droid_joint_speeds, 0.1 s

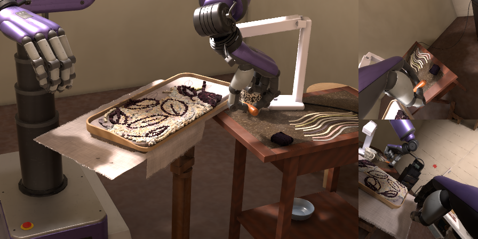R joints 66 34 -67 140 29 -86 60, 596 -32 183, 26 16 -95, 82 49 31, 40, tips 26 49 218, 37 115 219, 7 115 219, -22 116 213, -48 119 191. L joints 109 40 -119 90 80 -102 131, 768 516 82, -17 1 -98, -5 -100 0, 6, tips 30 -58 195, 31 -101 198, 11 -79 110, -17 -74 98, -39 -73 89. Torso joints 398. Camera 2106 -337 781, -82 38 -43, 41 91 2

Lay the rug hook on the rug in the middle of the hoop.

[0.00, 0.00, 0.00, 0.01, 0.00, 0.00, 0.00, 0.76, 0.000, 0.000, 0.000, 0.000, 0.000, 0.000, 0.000, 0.000, 0.000, 0.000, 0.000, 0.000, 0.000, 0.000, 0.000, 0.10, 0.03, 0.07, 0.23, 0.04, -0.11, 0.07, 1.00, 0.000, 0.000, 0.000, 0.000, 0.000, 0.000, 0.000, 0.000, 0.000, 0.000, 0.000, 0.000, 0.000, 0.000, 0.000, 0.000]
